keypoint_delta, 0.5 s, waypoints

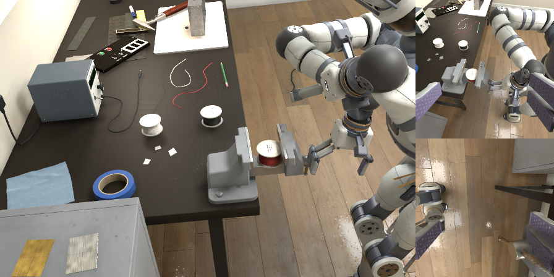R 248 842 882, -24 97 -2, -97 -24 -3, 119. L 179 503 753, -14 63 76, 98 -3 21, 120. Camera 1639, -6 62 78, 100 10 0

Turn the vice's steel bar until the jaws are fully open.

R503494597504501504496498503 L500499501500501499500501499
